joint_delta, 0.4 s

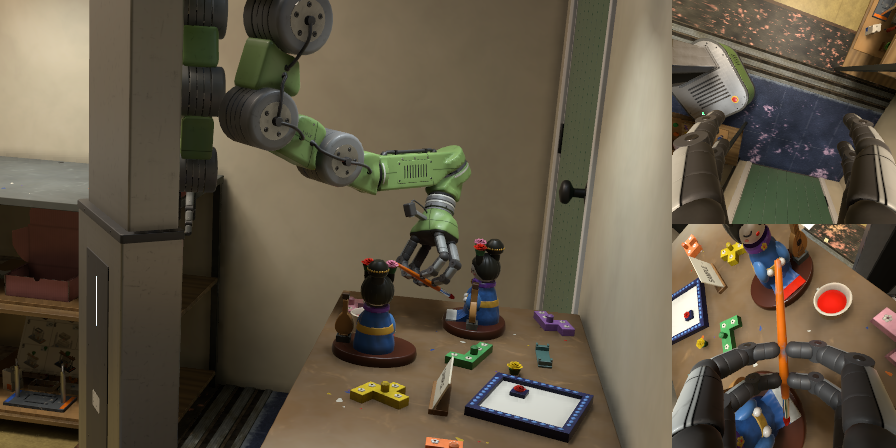R joints -8 -17 69 37 81 166 6, 389 -247 890, -44 -39 -81, -25 92 -30, 4, tips 18 -11 129, 18 10 129, -18 10 129, -18 -10 129. L joints 73 -22 24 106 54 -139 -134, 174 459 861, 0 0 -100, 42 91 0, 126, tips 18 74 147, 18 -74 147, -18 -74 147, -18 74 147. Torso joints 784. Base. Camera -588 -1533 1385, 50 83 -23, 86 -50 6

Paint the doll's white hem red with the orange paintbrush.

R495507484499543458543496t500507496i500486491m500484489r500516490 L499500500499500500501500 B500500500
